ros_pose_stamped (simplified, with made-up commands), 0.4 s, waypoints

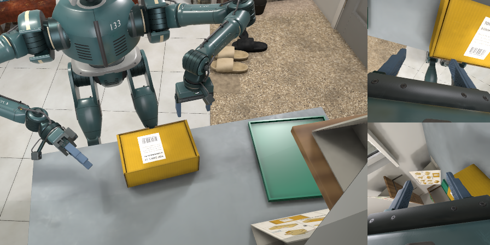R 520 -116 918, 76 59 -28, -34 0 -94, 70. L 423 253 938, 0 -1 -100, 0 -100 1, 90. Base. Camera 1142 35 1824, -60 15 -79, 26 97 -1
right_pose: {position: {x: 0.5205, y: -0.1161, z: 0.9185}, orientation: {x: -0.678, y: 0.423, z: -0.204, w: 0.565}}
right_gripper: {position: 0.0704}
left_pose: {position: {x: 0.4232, y: 0.2533, z: 0.9376}, orientation: {x: 1.000, y: 0.002, z: -0.002, w: 0.007}}
left_gripper: {position: 0.0895}
base: {forward: 0.0000, left: 0.0000, turn_left: 0.000}

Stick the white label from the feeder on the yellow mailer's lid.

right_pose: {position: {x: 0.5204, y: -0.1157, z: 0.9184}, orientation: {x: -0.678, y: 0.424, z: -0.204, w: 0.565}}
right_gripper: {position: 0.0709}
left_pose: {position: {x: 0.4228, y: 0.3019, z: 0.9498}, orientation: {x: 1.000, y: 0.002, z: -0.001, w: 0.005}}
base: {forward: -0.0001, left: 0.0001, turn_left: 0.000}
